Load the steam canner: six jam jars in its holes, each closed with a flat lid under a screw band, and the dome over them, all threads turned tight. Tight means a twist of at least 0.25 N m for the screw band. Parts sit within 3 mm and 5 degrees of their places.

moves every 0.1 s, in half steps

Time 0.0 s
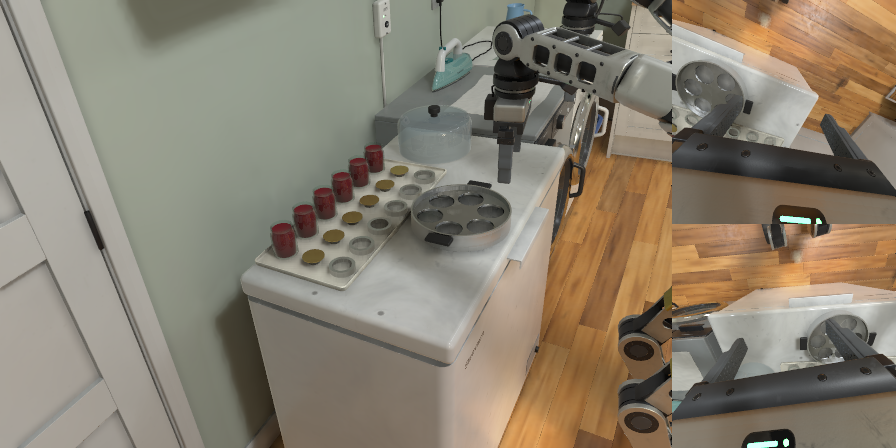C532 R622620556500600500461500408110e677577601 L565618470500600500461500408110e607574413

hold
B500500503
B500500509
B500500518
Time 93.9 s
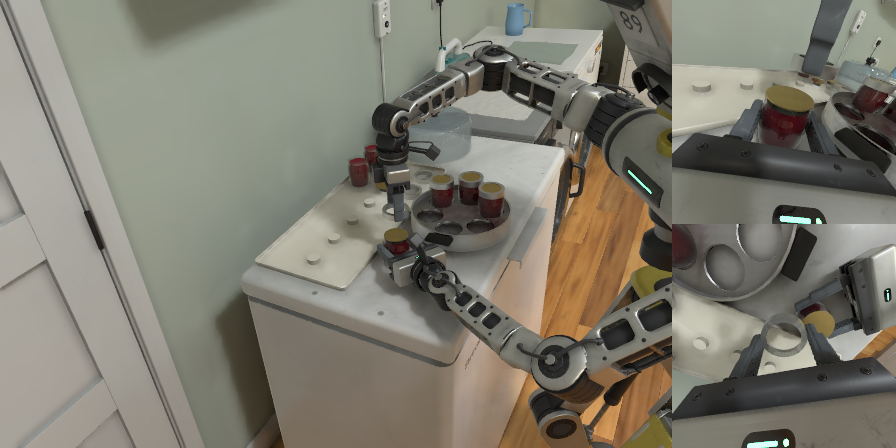C532 R517666514500600500520500402059e575602556 L514680509461508591592500540058e570664396

R493516430500448498500
R497512462500472500500
hold
R500500500498500500500
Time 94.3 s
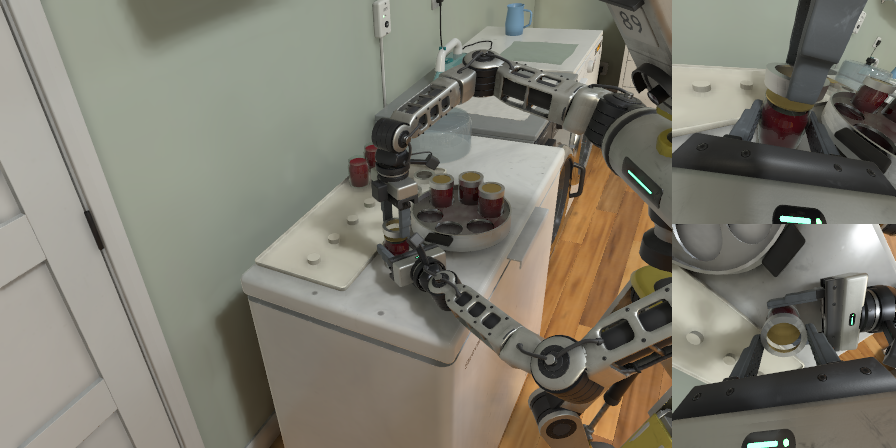C532 R516668504500600501543501410059e570603551 L514680509461509591592500540058e570664396

hold
hold
R499508502
R499518502
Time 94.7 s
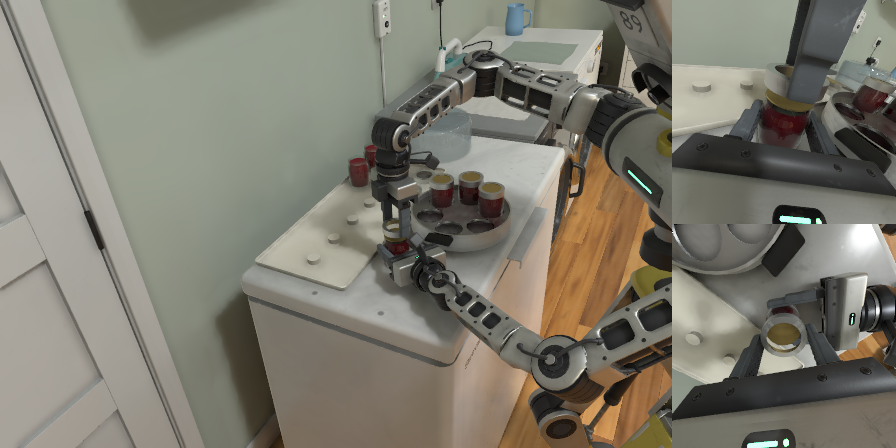C532 R516668504500600500543500410059e570603551 L514680509461508591592500540058e570664396

R498524500e498504499
R500524500500508500500e497498497
R500516500500550500500
R500506500500594500500
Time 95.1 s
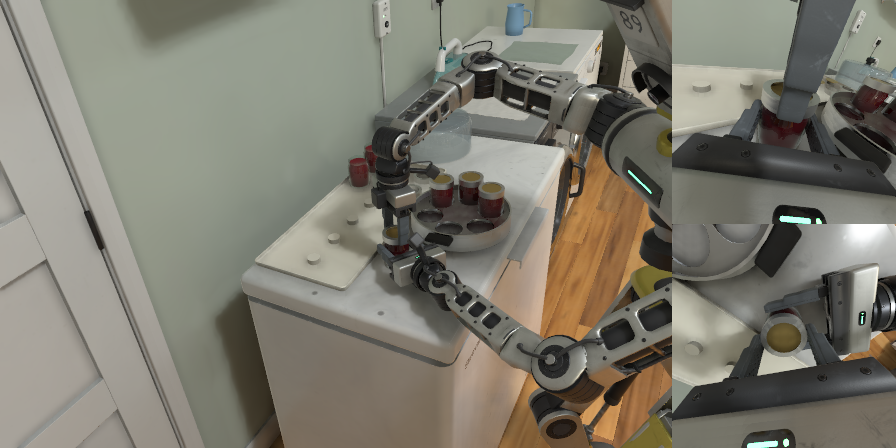C532 R516673505500600500528500404059e570603551 L514680509461508592592501540058e570665396

R500502500500614500500
R500502502500618500500
R500502502500618500500e500492498
R500502502500618500500
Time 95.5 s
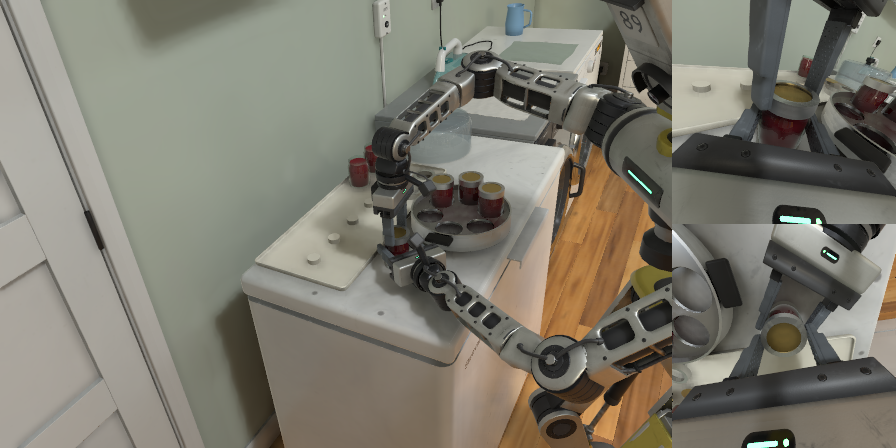C532 R516673505500600500444500417059e569603551 L514680509461508592592501539058e570664396

R500502500500618500500
R500502502500618500500e502492500
R502502500500618500500
R502502500500618500500
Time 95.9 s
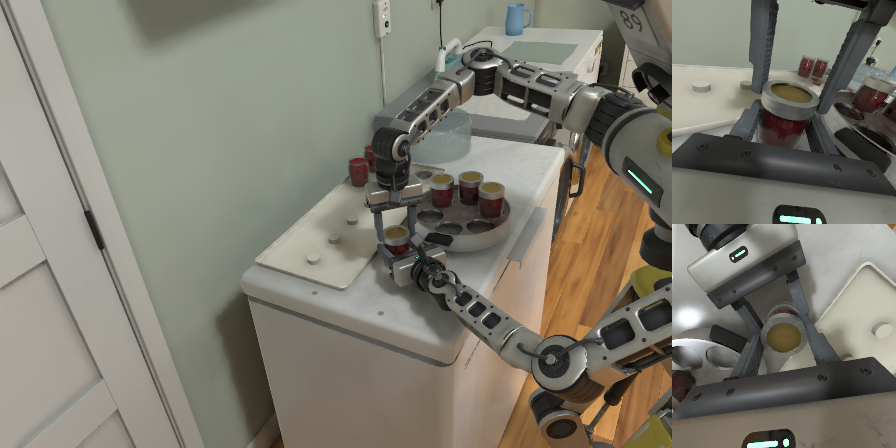C532 R516673505500600500400500492059e569601550 L514680509461508592592501539058e570665396

R502502500500618500500e502492500
R502502500500620500500
R502502500500620500500
R500502500500618500500e499492496
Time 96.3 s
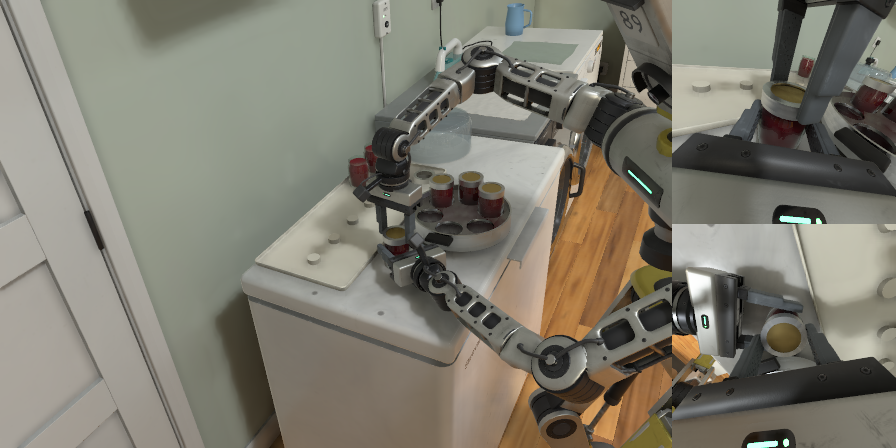C532 R516673505500600500432500573059e569600550 L514680509461508592592501539058e570665396

R500502500500618500500
R500502500500618500500
R500502500500618500500e501484496
R500502500500618500500
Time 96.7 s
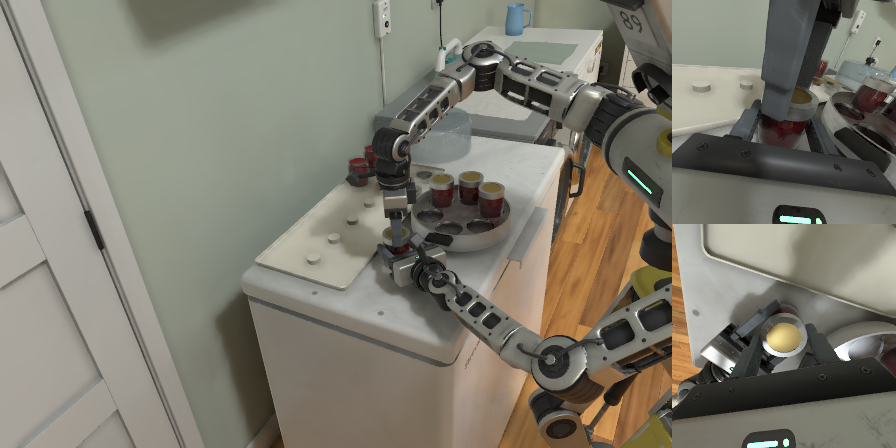C532 R516673505500600500514500599059e569598549 L514680509461508592592501539058e570665396

R500502500500618500500
R500502500500618500500e500504502
R500502500500618500500
R500502500500618500500
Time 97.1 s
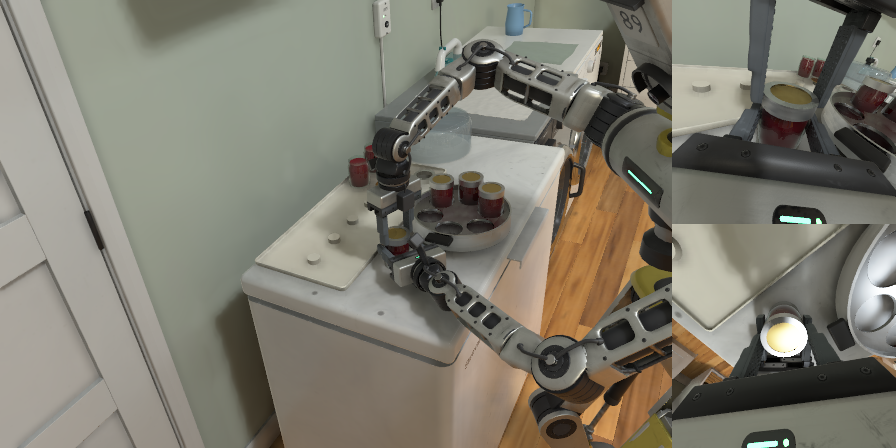C532 R516673505500600500586500551059e569597549 L514680509461508592592501539058e570665396

R500502500500618500500
R500502500500616500500
R500502500500596500500
R500500500500562500511
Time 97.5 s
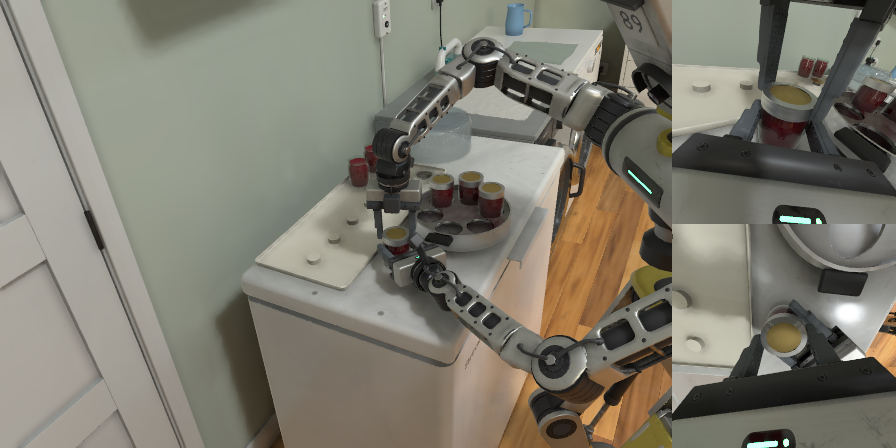C532 R516674504500600500596500471059e569596548 L514680509461508592592501539058e570665396

R500500500500488500500
R500500500500418500500 L498502500
R500500502500386500500
R498500500500382500500e501508504
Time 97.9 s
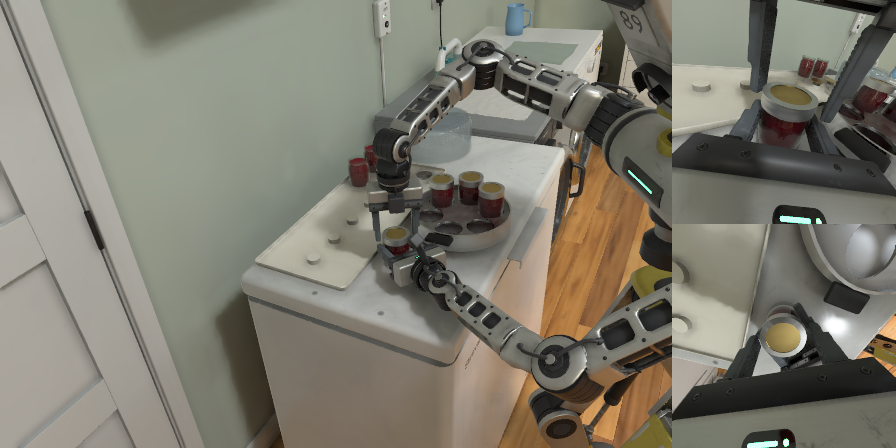C532 R516674505500600500599500513070e569598549 L514680509461508592592500540058e570664396

R498500500500382500500
R498500500500382500500
R500500500500382500500e500506502
R500500500500382500500
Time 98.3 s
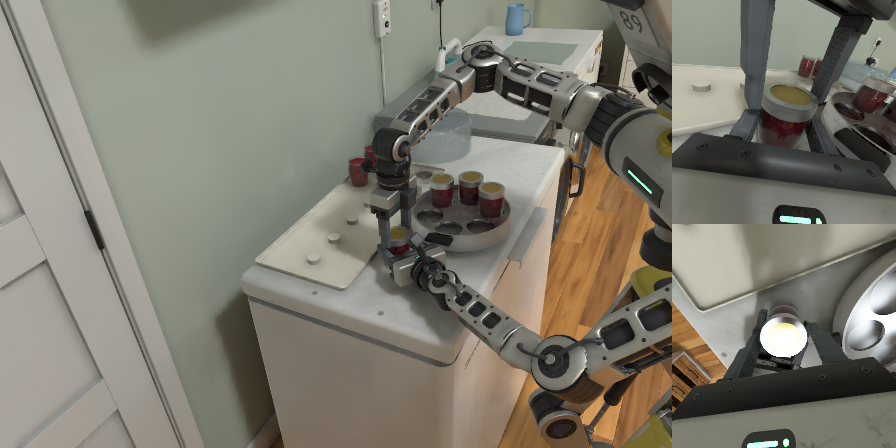C532 R516673505500600500552500586070e569599549 L514680509461509591592500540058e570664396

R500500500500382500500
R500500500500382500500
R498500500500382500500e500504502
R498500500500382500500
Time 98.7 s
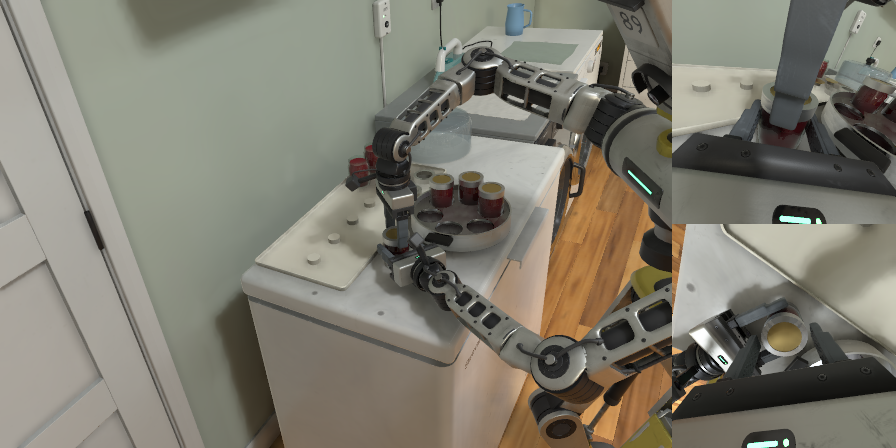C532 R516673505500600500465500594070e569601550 L514680509461508592592500540058e570665396

R500500500500382500500
R500502502500386500500
R500500500500406500500e500500500
R500500500500440500484
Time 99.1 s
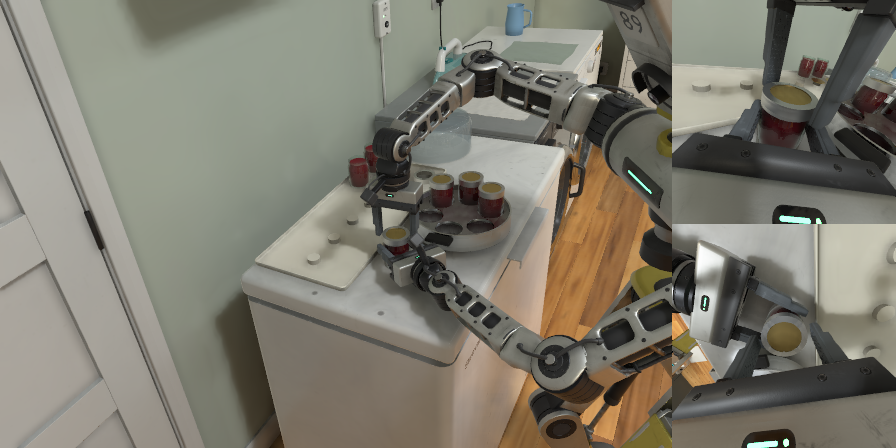C532 R516673505500600500408500539070e570602550 L514680509461509591592500540058e570664396

R498500499500512500500
R500502500500582498500
R500502500500614500500
R500502500500620500500e502490500
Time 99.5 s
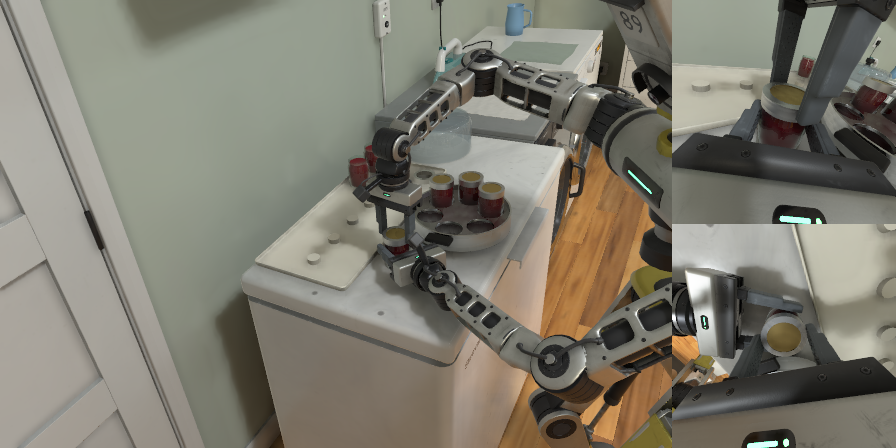C532 R516673505500600500432500573059e569602550 L514680509461508592592500539058e570664396

R500502500500618500490
R500502500500618500500
R500502500498618500500e502492500
R500502500498618500500
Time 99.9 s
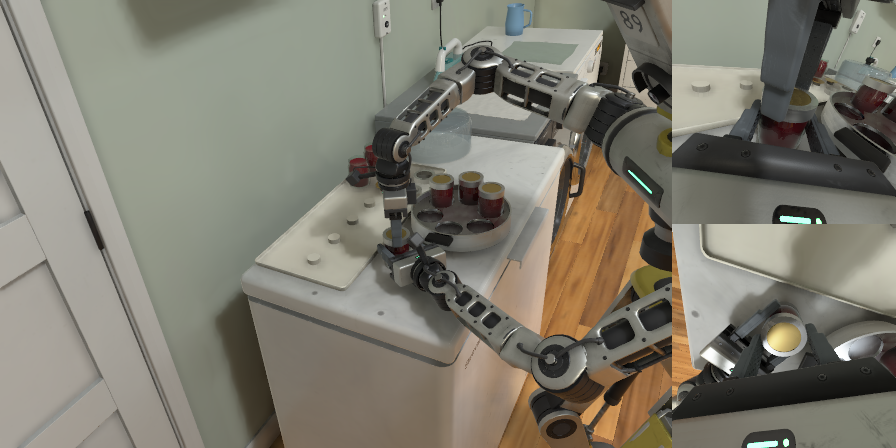C532 R516673505500600500515500599059e569600550 L514680509461509592592501539058e570664396

R500502500498618500500
R500502500498620500500e499490496
R500502500498620500500
R500502500498618500500
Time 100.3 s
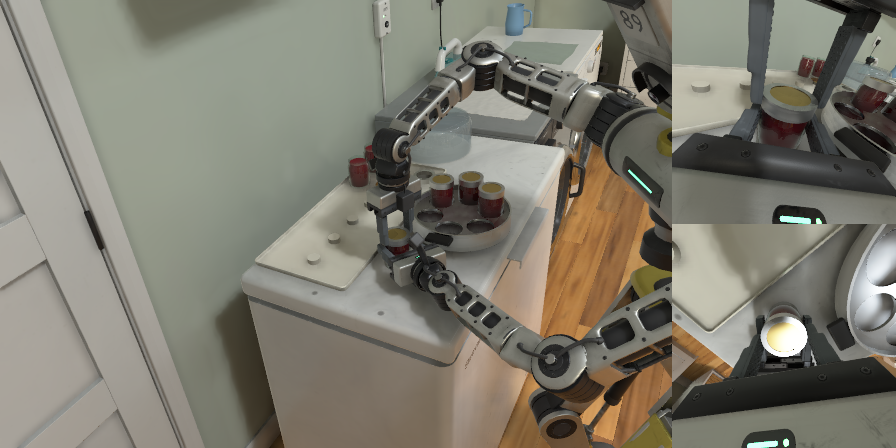C532 R516674505500600500587500550059e569598549 L514680509461508592592501539058e570664396

R500502500498618500500
R500502500500616500500e501488496
R498502500500598500500
R498500500500574500500
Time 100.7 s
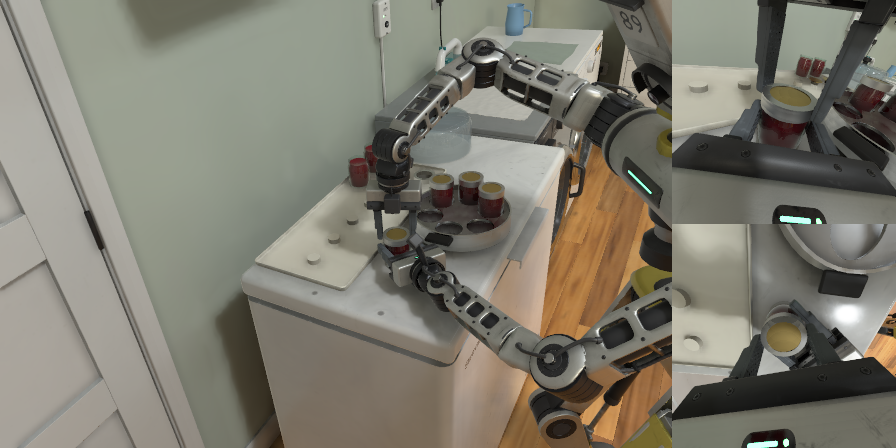C532 R516674504500600500596500473060e569596548 L515680509463508592593500537058e569664396

R500500502500542500500
R500500500500516500500
R500500500
R500500500500504500500
hold
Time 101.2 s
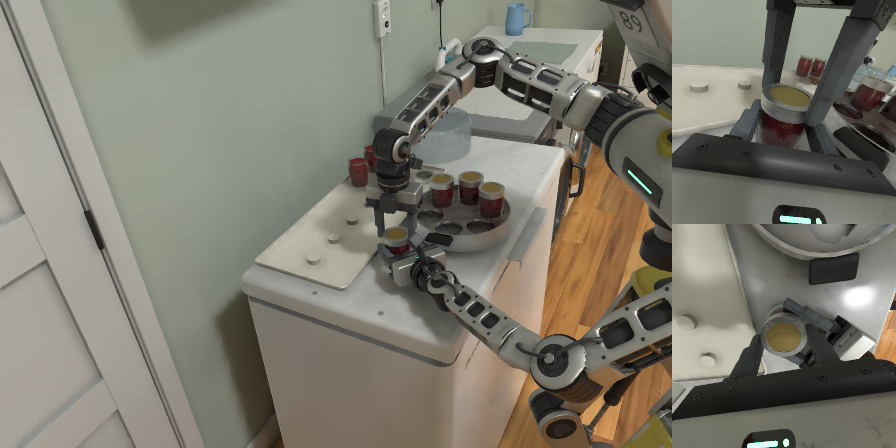C532 R516674505500600500590500457059e569596548 L515680509462508592593501538058e569664396

L496502499500496498531
hold
hold
hold
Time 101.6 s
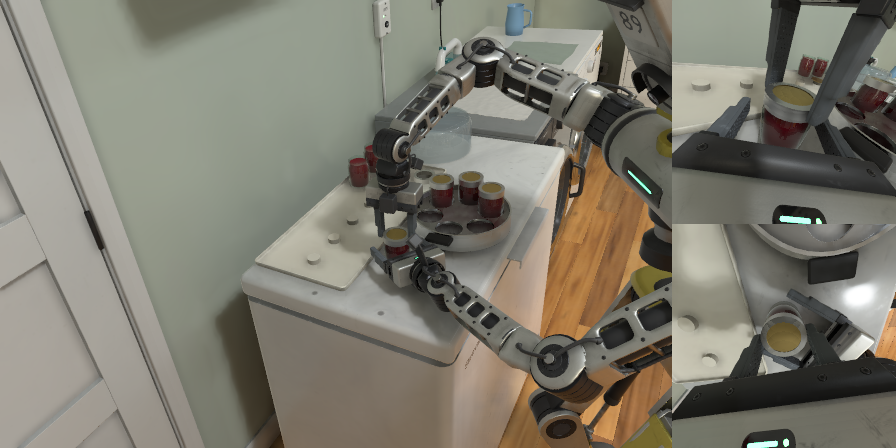C532 R516674505500600500590500455059e569596548 L514680509461509592592500539089e569664396

R500496500
R500474500500496500500
R500442500500492500500
R504400501500480500500 L502498500
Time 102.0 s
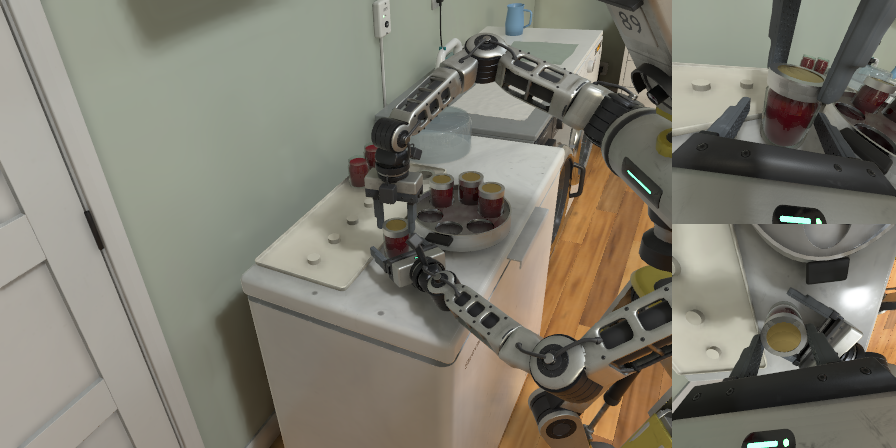C532 R516666505500600500592500460059e570594548 L514680509461509592592500539089e569664396

R511372503500468500500
R527372510500466500500e539458515
R548392517500468500500e547466523
R570432524500468500500e558488541
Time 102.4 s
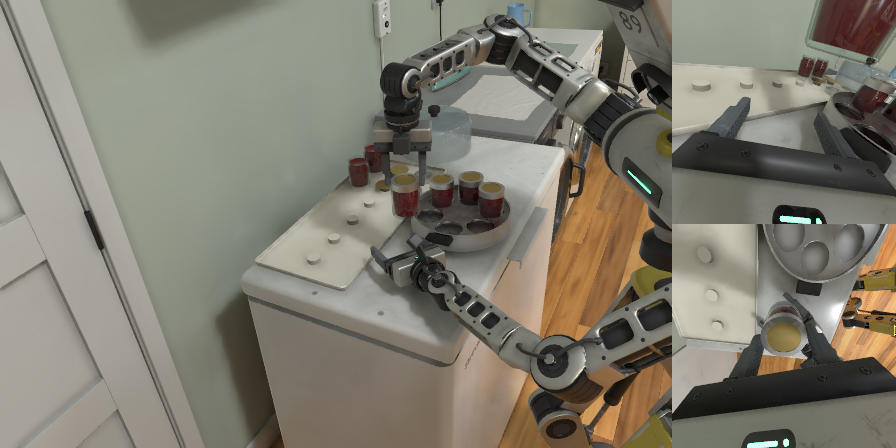C532 R524640507500600500599500484059e579586552 L514680509461509592592500539089e569664396

R588474531500470500500e567512553
R605516540500468500500
R618546542500464500500
R620566542500462498500
